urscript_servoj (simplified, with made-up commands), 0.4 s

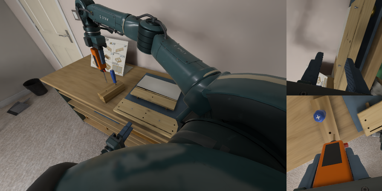R joints 101 17 -88 37 -85 100 104, 630 -200 300, 0 5 -100, -99 -13 -1, 42. L joints 50 23 -111 107 -77 -34 33, 305 -144 94, 33 -94 -1, 0 1 -100, 41. Torso joints 469. Base. Head -40 46. Camera 92 -53 548, 53 -44 -72, -64 -77 0
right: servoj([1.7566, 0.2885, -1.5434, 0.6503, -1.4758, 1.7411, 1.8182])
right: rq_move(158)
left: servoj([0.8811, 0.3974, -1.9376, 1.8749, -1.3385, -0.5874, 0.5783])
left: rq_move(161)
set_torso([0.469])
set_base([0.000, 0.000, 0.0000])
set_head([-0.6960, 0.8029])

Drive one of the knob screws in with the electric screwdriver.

right: servoj([1.7569, 0.2857, -1.5430, 0.6421, -1.4756, 1.7418, 1.8129])
right: rq_move(181)
left: servoj([0.8814, 0.3962, -1.9372, 1.8727, -1.3376, -0.5866, 0.5792])
set_base([-0.016, 0.043, -0.1178])
